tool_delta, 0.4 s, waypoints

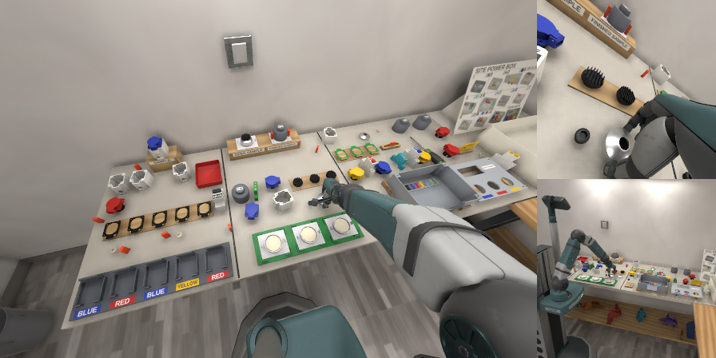R 218 617 341, 0 100 0, 14 0 99, 32, tips 15 14 124, 15 78 125, 6 44 74. Base. Head 76 55. Camera 633, 0 82 57, 100 0 0

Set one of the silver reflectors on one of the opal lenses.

R500500499500500501484t500507499i500493499m500500497 B500500500 E497499
